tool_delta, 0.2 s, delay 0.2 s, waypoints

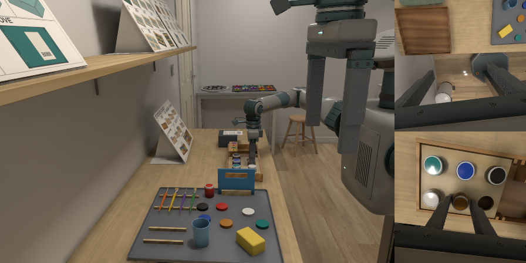R 241 568 1323, -1 100 0, 12 0 99, 47. L 206 150 463, 0 100 0, 2 0 100, 128. Base. Camera 627, -1 30 95, 100 4 0

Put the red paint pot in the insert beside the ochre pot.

R527466422500499500500 L500499500 B500500500
